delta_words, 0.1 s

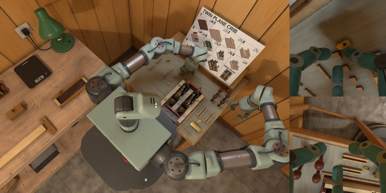R 538 1007 331, -1 100 0, -86 0 -51, 39, tips 0 -28 146, 24 14 147, -24 14 146. L 282 1099 661, -14 98 15, 70 21 -69, 25, tips 0 20 146, 18 -10 146, -18 -10 147. Base. Camera 1153, 0 92 39, 100 0 0

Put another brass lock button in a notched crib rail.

R right 0 open 1t500500500i500500500m500500500 L near 5 tipnear 2 ccw 1 tipright 2 close 1t500500500i500500500m500500500 B500500500
